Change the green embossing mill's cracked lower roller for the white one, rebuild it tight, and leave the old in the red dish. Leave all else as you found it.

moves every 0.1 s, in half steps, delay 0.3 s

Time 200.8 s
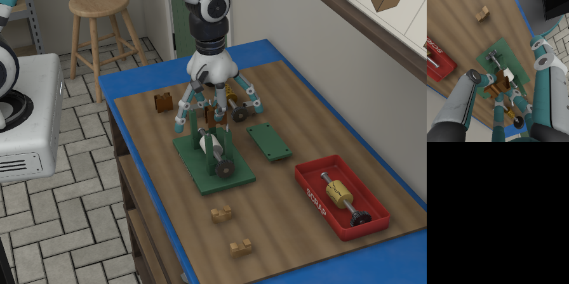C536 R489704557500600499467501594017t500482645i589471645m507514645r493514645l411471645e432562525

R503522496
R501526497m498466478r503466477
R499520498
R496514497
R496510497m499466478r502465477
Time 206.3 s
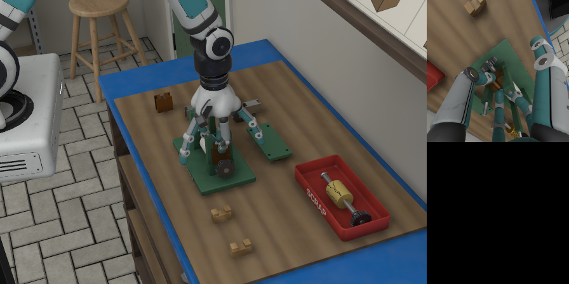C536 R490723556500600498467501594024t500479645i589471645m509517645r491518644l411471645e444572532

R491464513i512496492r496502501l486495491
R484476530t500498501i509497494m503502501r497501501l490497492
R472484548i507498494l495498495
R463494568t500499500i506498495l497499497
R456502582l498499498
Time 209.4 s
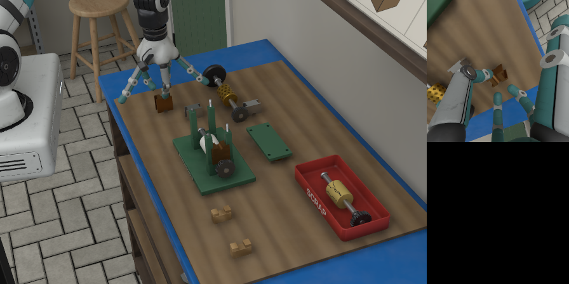C536 R453732630500600500465500594041t500472647i613463629m516523647r484522646l391465633e425591570

R499512498
R499506498
hold
hold
Rt500504500m498497500r502498500
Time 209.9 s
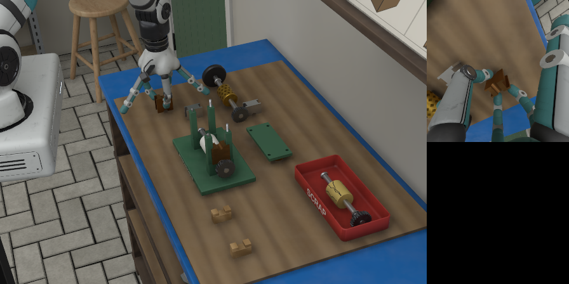C536 R453739630500600500465500594041t500472647i613463629m516523647r484522646l391465633e426596573

Rt500505500m497496500r503496500
Rt500505500
Rt500505500m497496500r503496500
Rt500505500m497496500r503496500
Rt500505500m497496500r503496500
Rt500505500m497495500r503496500
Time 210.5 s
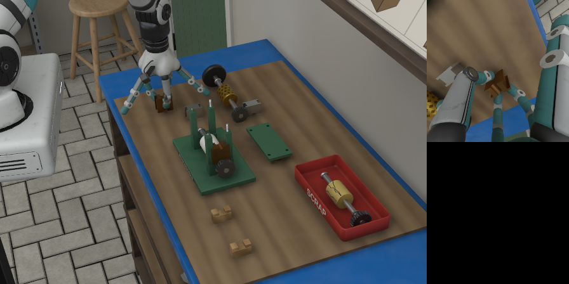C536 R453739630500600500465500594033t500476647i613463629m514520647r486520646l391465633e426596573

Rt500508495m496494496r504494496
Rt500525483i497501503m487481486r513481486l499500499
Rt500537468i494502505m480471473r520471474l502500501
R499498498t500540464i493502506m480469471r520469471l504501503
Ri494502505m484469473r516469473l504501503
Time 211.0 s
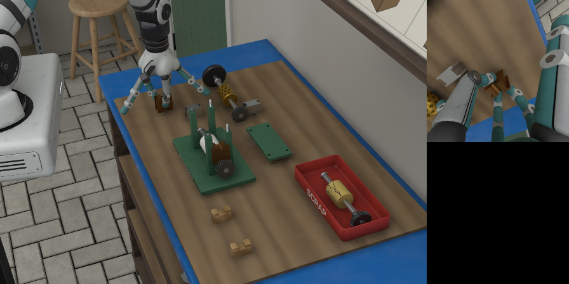C536 R453739630500600500465500594023t500481647i613463629m511516647r489516647l391465633e426596573

Ri494502505l503501502
Ri494502505m485469474
Ri494502504m486469474r515469474
R498488496m486468474l498500499
R500476496r514468474
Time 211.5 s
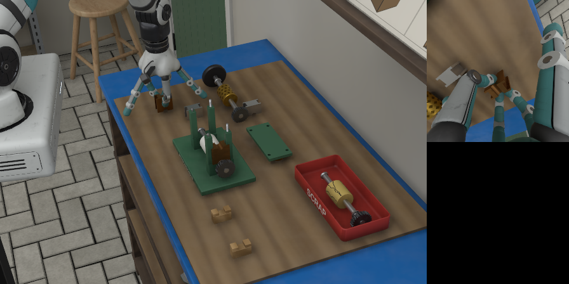C536 R453740630500600500465500594017t500483645i605466636m506515644r493515645l400467640e426596573

R506462486i496501502m487468473r513468473
R514450470i495502503
R524440454500502500500
R532434439t500539464i495502503m488468474r512468474
R538432429
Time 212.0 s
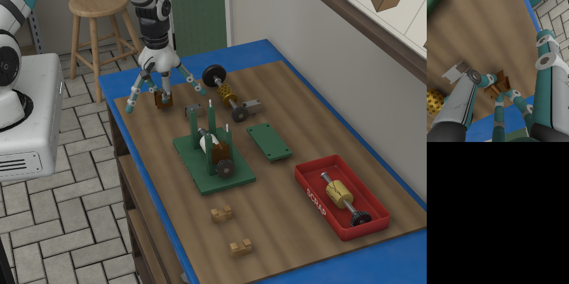C536 R453735629500600500465500594017t500483645i598468641m506515644r493515644l401468641e426593571

R542430423
R543432420m489467474r511467474
R544434419
R544440419
R544446422m490467475r510467474
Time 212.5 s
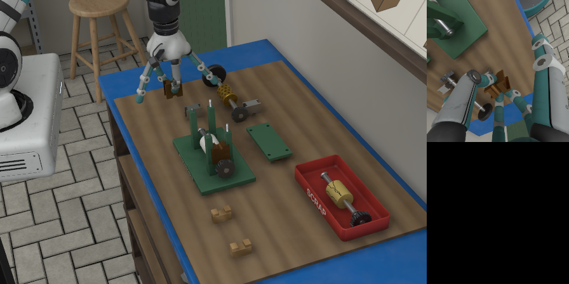C536 R463718612500600501466499594017t500483645i592470644m506515644r493515644l400468640e427577557

R537456427
R533466436
R528478448m491467475r509467475
R522492460
R515504472
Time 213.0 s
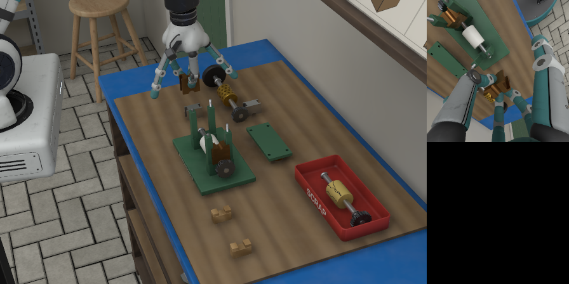C536 R475704592500600501466499594017t500483645i591470645m507515644r493515645l400468640e427566540

R506514486m492467476r508467475
R499514494
hold
R499500498m493467477r507467476
hold
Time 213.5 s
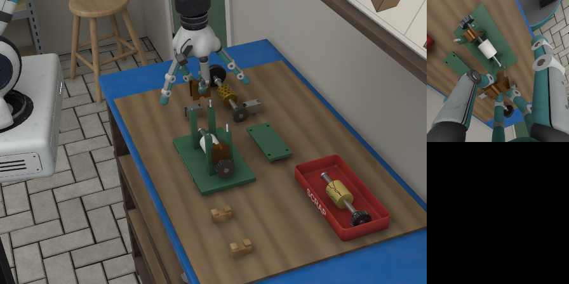C536 R480703582500600500466500594017t500483645i591470645m507515644r493515645l400468640e429565536

Rm494466477
hold
Rm495466477r506466476
hold
hold
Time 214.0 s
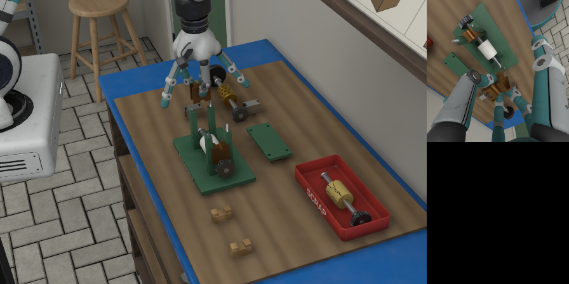C536 R480704582500600500466500594017t500483645i591470645m507514645r493514645l400468640e430565536

R496508497499498498500m496466477r505466476
R496518497
R496524497
R499524498t500540463r504466477
R499518498
R498510496m497466478r503466477
R498510496
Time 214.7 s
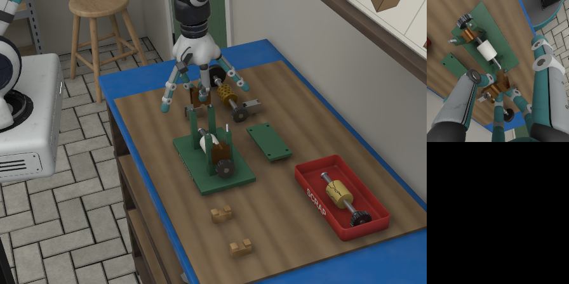C536 R480708582500600499465501594017t500482645i591470645m507514645r493514645l400468640e431567538

R498512496
R498516496m498466478r502466477
R498520496
R498518496498500501500
Rm499466478r501466478
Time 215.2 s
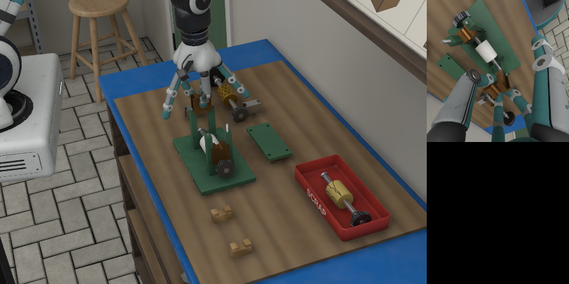C536 R480711582501600500465500594017t500482645i591470645m507514645r492514644l400468640e433569540

hold
hold
R497516495
R497528495
R498534496
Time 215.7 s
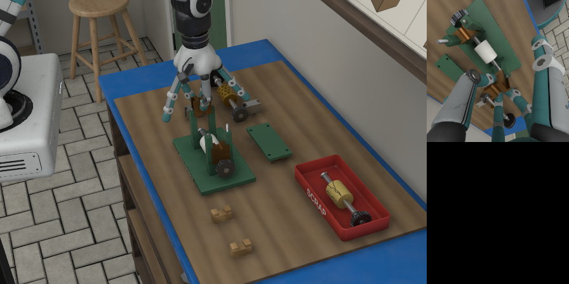C536 R480713583501600499465501594017t500482645i591470645m507514645r492514644l400468640e434570541

R498536496
R497536495m500466479
R497536495
R497536495
R497536495
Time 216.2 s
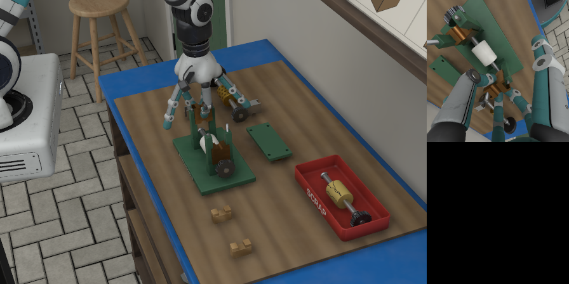C536 R480719583500600499465501594017t500482645i591470645m507514644r492514644l400468640e436573543

R497536495
R498532496
R498528496
R497522495
R497514495
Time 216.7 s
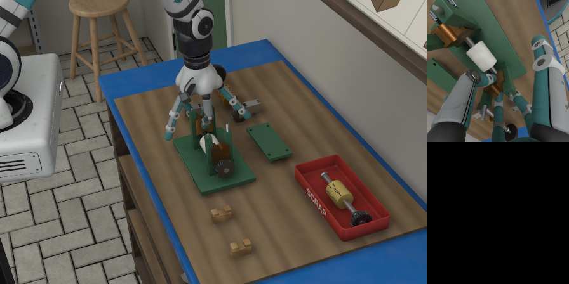C536 R480727583501600499465501594017t500482645i591470645m507514644r492514644l400468640e440577546

Rt500539465m481471472r519472472
hold
hold
R496504497t500531477m487476481r513476481
R496498497t500511494m495491495r504491495
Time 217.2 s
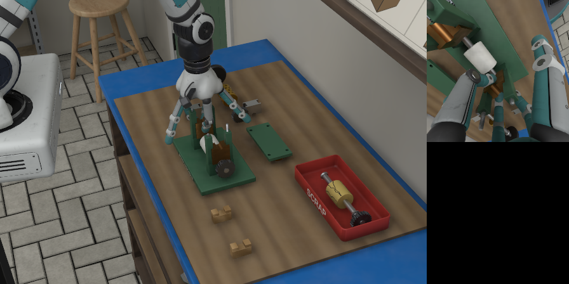C536 R480729582501600499465501594017t500483645i591470645m506514644r493514644l400468640e441579547

Rt500499500m501500500r499500500
R498498496t500499500
Rm501500500
Rt500500499r500500499
Rt500498499m502501499r498501499
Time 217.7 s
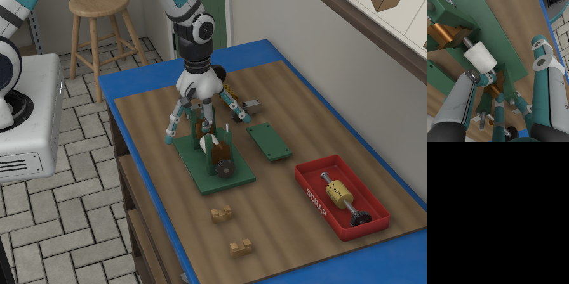C536 R480729582500600499465501594020t500481645i591470645m506516645r493516645l400468640e441579547

Rt500497499m502501499r498501499
Rt500498500m502501499r498501500
Rt500500501
hold
Rt500501500r501500500
hold
Rm499500500
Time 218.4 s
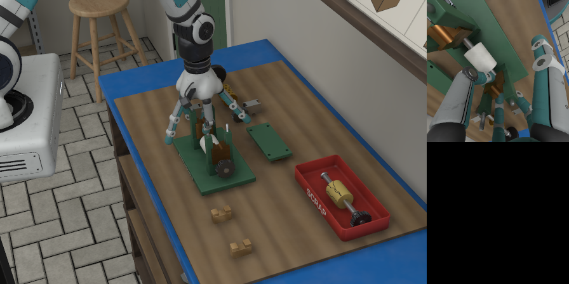C536 R480729582500600499465501594026t500478645i591470645m509518644r491518644l400468640e441579547

hold
R497496499
R497482499
R499466498t500499501i507498496m503501501r497501501l496499497
R498450496t500497501i512496492m505502502r496501502l494498496
R498440496t500496501i513496492m506503502r495503502l495498496
R498434496t500493501i512496491m506505502r494505502l491497493
R499436498t500490501i510497492m507507501r493508501
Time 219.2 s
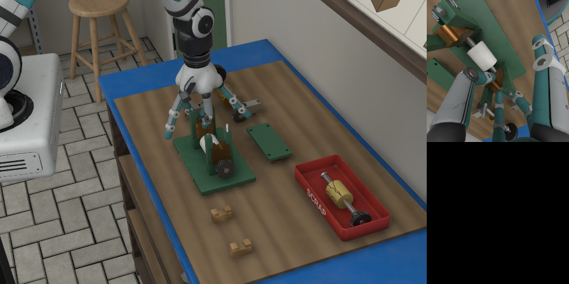C536 R480724582500600499465501594027t500478645i594470643m510519644r490519644l399468640e439577546

R500448504500506500500t500489501i504498496m508509501r492509501l493498494
R503462514498514501500t500488500m508510500r492510500l496498496
R507476532499526503500t500489500i504499497m508510500r492510500l497499497
R512488550500540504500t500491500
R519500569500558504500t500495500
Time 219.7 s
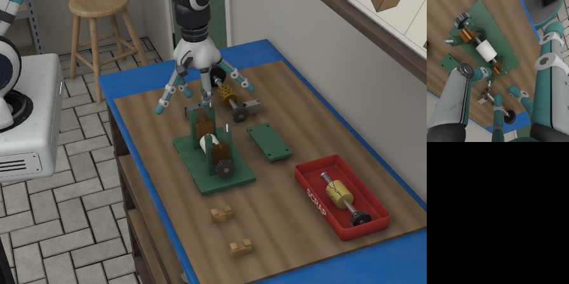C536 R480709583501600499468501595052t500465647i607465634m520527647r481527647l389464631e432568539

R524510584501572506500i504499496m501502500r498502500l497499497
R525518595504580507500
R526526601505586506500i502499498
R527530598504586504500
R525534595504582504500
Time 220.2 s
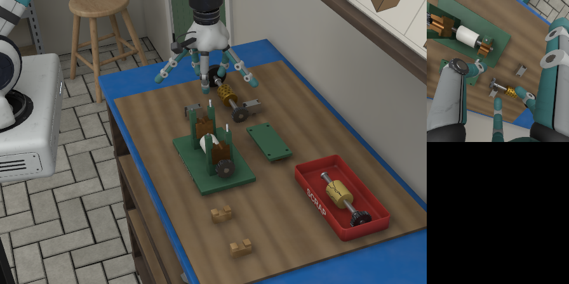C536 R485708601495600500518501598073t500455647i611464631m526536647r474536647l389464631e435574546

R524534587506574504500
R520536575508566503500
R515534560507554501500
R511530544504540500500
R507524528504526500500
